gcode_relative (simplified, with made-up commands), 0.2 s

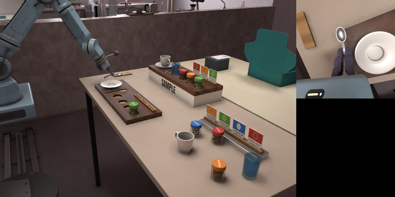R 614 -7 65, 54 -8 -84, -14 -99 0, 5. Base. Camera 181 -1327 542, 41 81 -42, 89 -45 0

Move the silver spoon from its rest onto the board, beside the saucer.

G91 G1 X-9.6 Y-41.6 Z3.3 A0.1 B0.8 C1.9 S0.0
